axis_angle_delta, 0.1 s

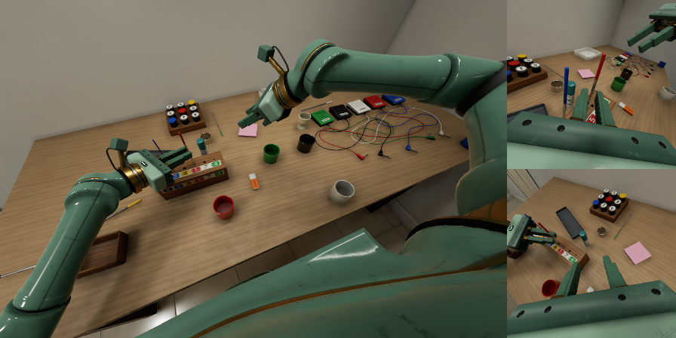R 506 -150 1020, 50 51 -70, 72 -69 0, 42. L 514 39 945, 49 -83 -27, -86 -50 0, 14. Base. Camera 153 -27 1312, 53 -21 -82, -37 -93 0

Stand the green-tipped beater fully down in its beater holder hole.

right position: 0.0 0.0 0.0
left position: -0.3 0.5 0.1
base: 0.0 0.0 0.0
